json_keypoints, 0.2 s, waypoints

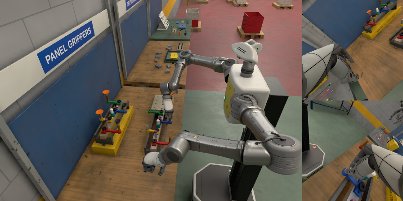R 494 -55 140, -1 -1 -100, -28 96 0, 0, tips 16 38 134, 17 61 135, 7 47 79, -11 44 70. L 502 552 333, 0 0 -100, -98 20 0, 26, tips 14 -21 134, 16 -80 136, 7 -47 80, -11 -44 71. Base. Camera 372 1093 1134, 18 -79 -58, -98 -19 -5
{"right": {"points": [494.9, -53.9, 260.4, 496.9, -64.2, 140.5, 491.4, -45.0, 140.4], "thumb": [16.4, 37.7, 134.1], "index": [17.3, 60.7, 135.4], "middle": [6.9, 47.0, 78.6], "ring": [-10.6, 43.8, 69.9]}, "left": {"points": [502.3, 551.5, 452.9, 479.6, 556.2, 333.0, 524.8, 546.9, 332.9], "thumb": [13.8, -21.2, 133.9], "index": [16.4, -80.4, 135.6], "middle": [6.8, -46.8, 79.8], "ring": [-10.9, -43.7, 71.4]}, "base": [0.0, 0.0, 0.000]}

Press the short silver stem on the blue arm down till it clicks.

{"right": {"points": [494.6, -54.4, 248.6, 496.5, -64.8, 128.7, 491.0, -45.6, 128.6], "thumb": [16.8, 45.0, 132.1], "index": [18.2, 54.2, 133.4], "middle": [6.9, 47.0, 77.4], "ring": [-10.6, 43.7, 68.8]}, "left": {"points": [502.0, 551.4, 453.2, 479.2, 556.1, 333.2, 524.6, 546.8, 333.1], "thumb": [13.6, -20.8, 134.4], "index": [15.8, -80.1, 135.6], "middle": [6.8, -46.6, 79.8], "ring": [-10.9, -43.9, 71.0]}}
